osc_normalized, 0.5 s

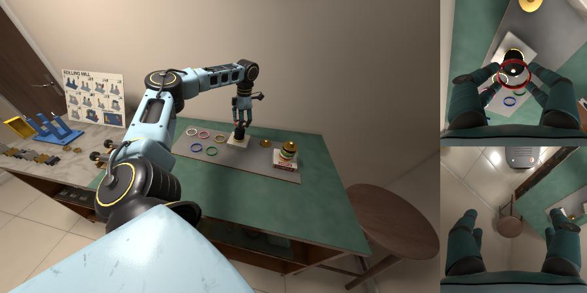R 395 -114 471, 0 0 -100, 0 100 0, 112, tips 19 -66 131, 19 66 131, -19 66 131, -19 -66 131. L 521 473 146, 0 0 -100, -38 -92 0, 43, tips 19 30 130, 19 -29 131, -19 -29 130, -19 29 131. Base. Head 54 44. Camera 103 68 536, 43 58 -69, 80 -59 0

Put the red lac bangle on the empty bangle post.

[0.000, 0.000, 0.000, 0.000, 0.000, 0.000, -1.00, 0.000, 0.000, 0.000, 0.000, 0.000, 0.000, 0.000, 0.000, 0.000, 0.000, 0.000, 0.000, 0.002, 0.002, -0.112, 0.000, 0.000, 0.000, 0.50, 0.000, 0.000, 0.000, 0.000, 0.000, 0.000, 0.000, 0.000, 0.000, 0.000, 0.000, 0.000, 0.000, 0.000, 0.000, 0.000, 0.000]
